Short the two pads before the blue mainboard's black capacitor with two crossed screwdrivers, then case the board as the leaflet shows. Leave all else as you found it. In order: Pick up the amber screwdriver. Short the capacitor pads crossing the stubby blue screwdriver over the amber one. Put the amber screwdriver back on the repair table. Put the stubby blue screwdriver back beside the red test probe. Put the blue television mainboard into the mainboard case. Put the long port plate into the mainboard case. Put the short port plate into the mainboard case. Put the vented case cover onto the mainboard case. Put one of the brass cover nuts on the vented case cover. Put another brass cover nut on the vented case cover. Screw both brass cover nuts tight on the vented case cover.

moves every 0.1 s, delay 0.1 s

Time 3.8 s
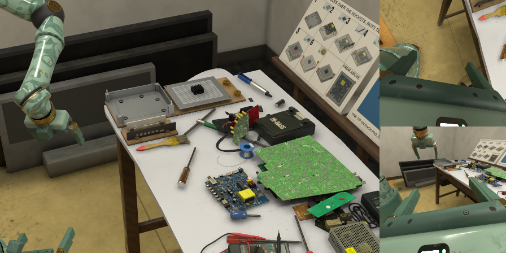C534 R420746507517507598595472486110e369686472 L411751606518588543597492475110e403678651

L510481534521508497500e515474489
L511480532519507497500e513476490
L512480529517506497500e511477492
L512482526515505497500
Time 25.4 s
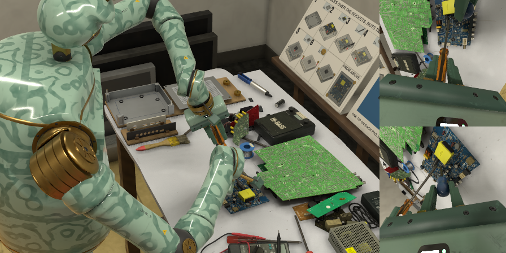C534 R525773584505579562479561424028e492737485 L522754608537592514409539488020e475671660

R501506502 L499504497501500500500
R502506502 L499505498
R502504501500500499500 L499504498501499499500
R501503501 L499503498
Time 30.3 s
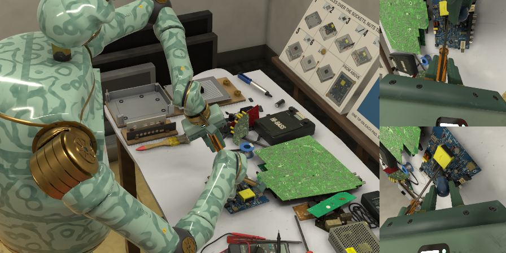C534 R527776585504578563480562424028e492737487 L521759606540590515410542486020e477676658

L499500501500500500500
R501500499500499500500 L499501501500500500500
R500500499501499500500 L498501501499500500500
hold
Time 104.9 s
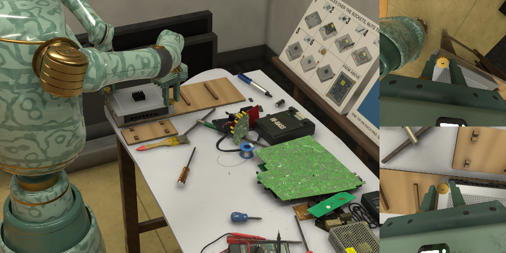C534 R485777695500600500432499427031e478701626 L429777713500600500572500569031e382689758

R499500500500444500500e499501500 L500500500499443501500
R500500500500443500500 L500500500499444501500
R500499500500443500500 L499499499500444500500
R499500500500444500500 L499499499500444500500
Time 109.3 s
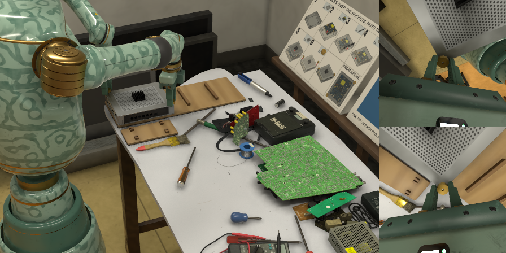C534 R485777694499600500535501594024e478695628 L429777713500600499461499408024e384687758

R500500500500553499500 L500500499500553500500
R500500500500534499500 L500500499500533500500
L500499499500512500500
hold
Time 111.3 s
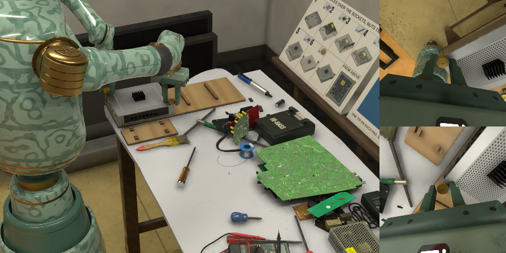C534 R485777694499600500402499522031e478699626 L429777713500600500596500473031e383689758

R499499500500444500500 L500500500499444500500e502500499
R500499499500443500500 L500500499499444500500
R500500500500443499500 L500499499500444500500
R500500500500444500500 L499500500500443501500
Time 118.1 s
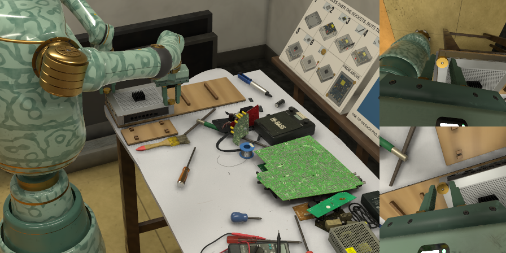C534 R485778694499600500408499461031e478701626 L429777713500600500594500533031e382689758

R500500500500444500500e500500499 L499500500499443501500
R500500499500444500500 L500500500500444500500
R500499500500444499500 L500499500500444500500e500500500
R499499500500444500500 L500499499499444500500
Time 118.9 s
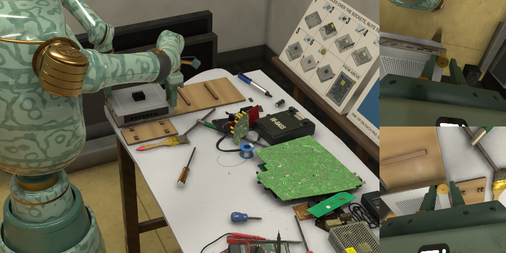C534 R485778694499600500547500412031e477704625 L429778713500600500458500591031e381691758

R500499500500443500500 L500499500499444500500
R500499501500444500500 L499500500499444500500e502499499
R499500500500444500500 L499500499499444500500
R499500499500448500500 L500499499500448500500
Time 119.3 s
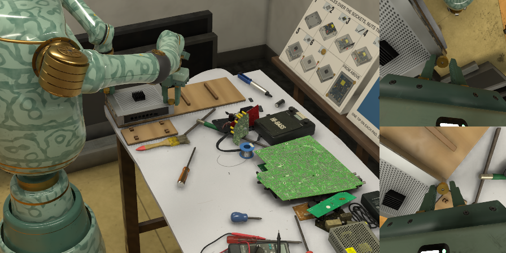C534 R485778695499600499597501476031e477704625 L429778713500600499404500529031e380692758

R500499499501467500500 L500499500500467500500
R500499500501488500500 L500500500500488500500
hold
L500499499500500500500
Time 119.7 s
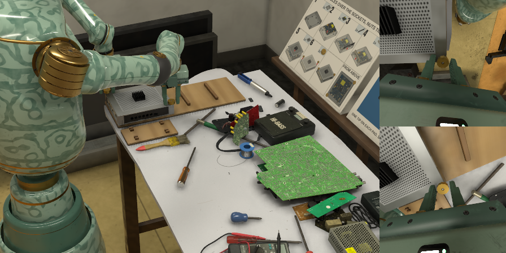C534 R485778694499600500599501516031e477705624 L429778713500600500401500490031e380692757

hold
hold
R500500500500522500469 L499500500500522500469
R500500500500544500500e501495502 L499500500500544500500
R499500500500553500500 L500500500500554500500
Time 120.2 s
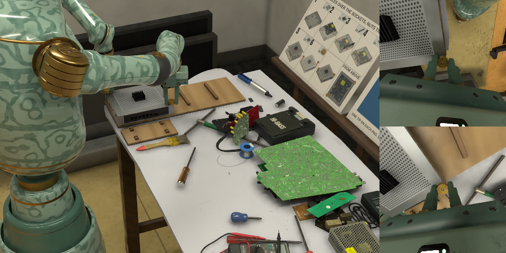C534 R485778694499600500600501494022e477705625 L429777713500600499401500511023e380692757

R499500500500554500500 L500500500501554500500
R499500500500554500500 L500500500501554499500
R499500500500554500500 L500500500500554499500e502497500
R499500500500554500500 L500500500500554500500
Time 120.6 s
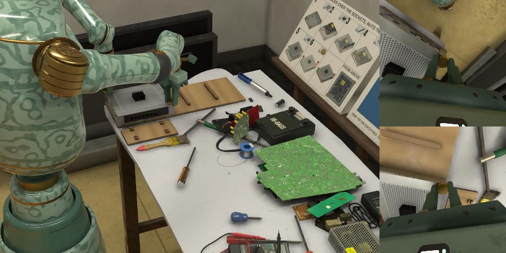C534 R485778694500600500566500425022e477704625 L429778713500600499438500579022e381692758

R499500500500554500500e501495501 L500500500501554500500
R499500500500554500500 L500500500501554499500
R499500500500554500500 L500500500500554499500
R499500500500554500500 L500500500501554500500
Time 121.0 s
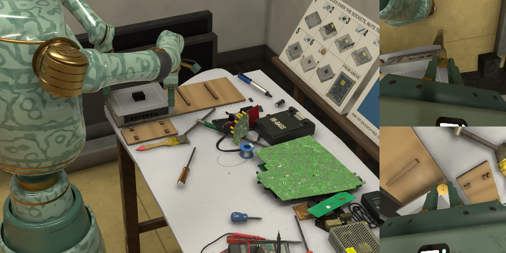C534 R485778694500600500492500400022e477702625 L429778713500600499514501599022e381691758

R499500500500554500500 L500499500501554500500e504497500
R499500500500553500500 L500500500501553499500
R499499500500554500500e501494502 L500500500500554499500
R499500500500554500500 L500500500501554499500
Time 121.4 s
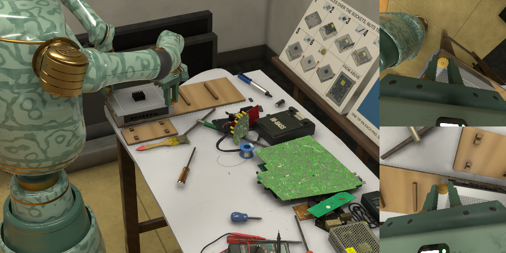C534 R485778694500600500423499436022e477702626 L429778713500600499580501560022e382690758

R499500500500554500500 L500499499501554499500
R499500500500554500500 L500499499501554499500
R499500500500554500500 L500500499501554499500e503495501
R499500500500554500500 L500500499500554499500
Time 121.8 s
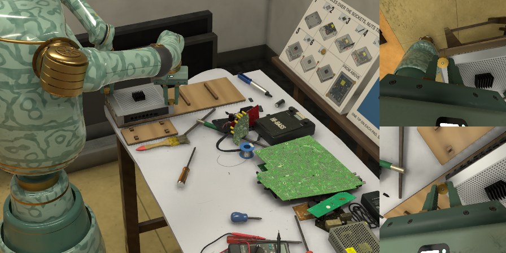C534 R485778694499600499401499511022e478700626 L429778713500600500599500484022e382690758

R499500500500554500500e500494502 L500499499500554500500
R499500500500555500500 L500499499500554500500
R499499500500555500500 L500500500500555499500
R499499500500555500500 L500500500500555499500
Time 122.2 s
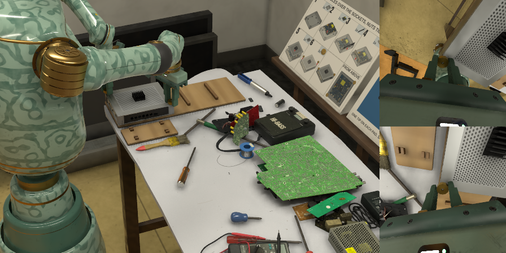C534 R485778694500600499438500578025e478698627 L429778713499600499558500419023e384688758

R499499500500555500500e500494502 L500499500500555499500
R500500500501554500500 L500499499501555499500
R500499500500554500500 L500499499501555499500
R500499500500555500500 L499500499500554500500e503496500
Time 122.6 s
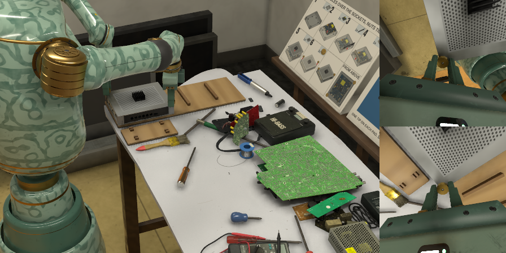C534 R485778694499600500513500599025e478696627 L429778713501600500482500402023e384688758

R500499500500551499500 L499500500500550500500
R500499500500532500500 L500500500500532500500
L500500500500513500500
hold
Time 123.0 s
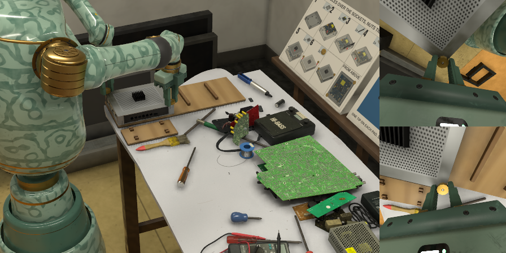C534 R485778695499600500565501576024e477695628 L429778713500600499431500428024e385686758

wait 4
R501499499
hold
hold
R501499499500515499500 L500499500500514500500
R501499499500527499500e500494502 L500499500501526500500
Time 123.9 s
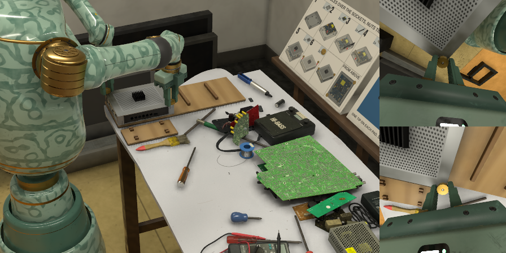C534 R485778695499600500567501574024e478695628 L429778713500600499429500430023e385686758

R500499500500521500500 L500500500501520500500
hold
R500499500500502500500
hold
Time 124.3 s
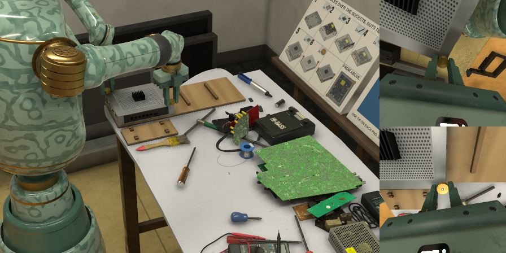C534 R485778694499600500583501556024e477694628 L429778713500600500415500447023e385686758

hold
R500499500500500500512 L500499500500501500513
hold
hold
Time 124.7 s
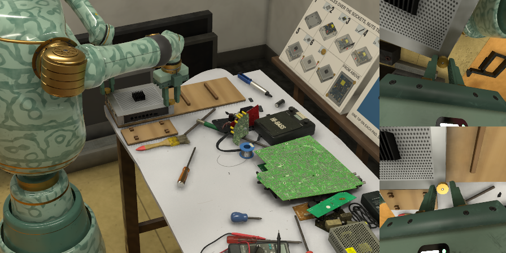C534 R485778694499600500583501556036e477694628 L429778713500600500415500448036e385686758

R499500500 L499500499
R499497500500500500505 L499497499500500500505
R499480500 L499480499
R500462499500500500504 L500462500500500500504
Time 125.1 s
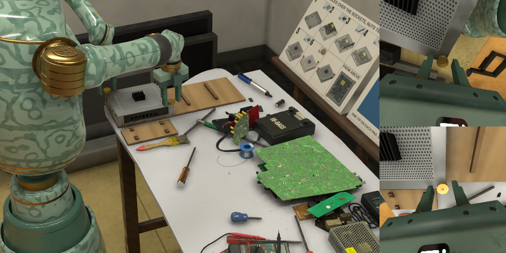C534 R485776695499600499583501556041e477693629 L429776713500600499415500448041e385686758

R500453499 L499454499
R499456499e508465495 L499456499
R499473499e503475499 L499473500
R500490500 L500490500
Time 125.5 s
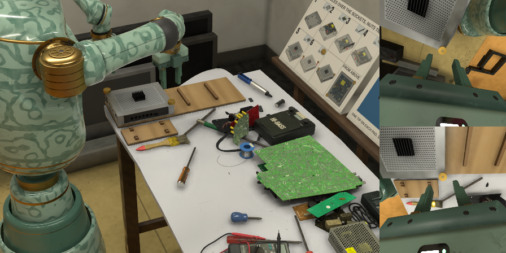C534 R485758694500600500583500556045e482680626 L429758713501600500414500448045e379679759

hold
hold
R499499499
hold
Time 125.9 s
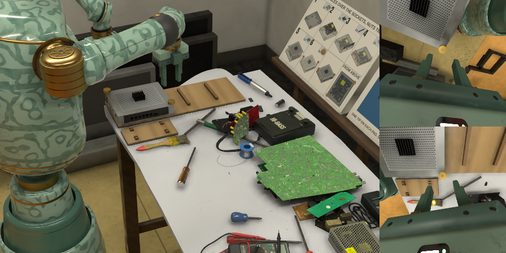C534 R485758695499600499583501556045e482678626 L429758713500600500415500448045e379678759

hold
hold
hold
hold
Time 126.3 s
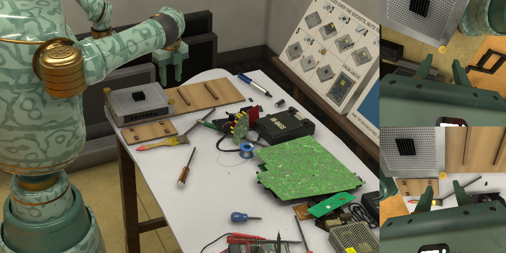C534 R485758694499600499583501556045e482678626 L429758713500600500415500448045e379678759

hold
hold
hold
hold
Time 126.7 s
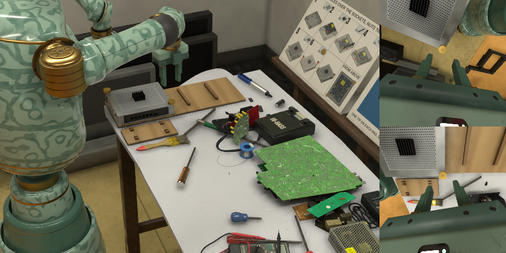C534 R485758694499600499583501556045e482678626 L429758713500600500415500448045e379678759

done
